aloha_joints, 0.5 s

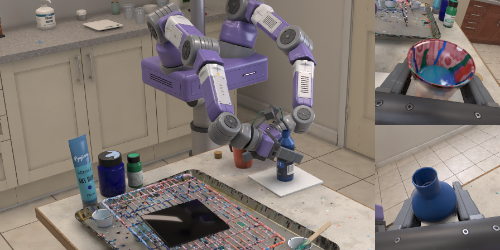R joints 12 84 -35 39 -95 -77 -123, 661 -174 80, 34 83 -45, 93 -38 0, 50. L joints -1 98 23 48 41 53 52, 500 -236 48, -17 -95 -26, -98 17 0, 74. Torso joints 383. Camera 1818 -1295 819, -77 51 -37, 57 82 -4
[-0.026, 1.716, 0.394, 0.846, 0.708, 0.934, 0.910, 0.78, 0.207, 1.459, -0.616, 0.673, -1.653, -1.350, -2.143, 0.53, 0.383]

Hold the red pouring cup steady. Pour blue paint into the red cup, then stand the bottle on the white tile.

[-0.026, 1.716, 0.394, 0.846, 0.708, 0.934, 0.910, 1.00, 0.207, 1.459, -0.616, 0.672, -1.653, -1.350, -2.143, 0.80, 0.383]
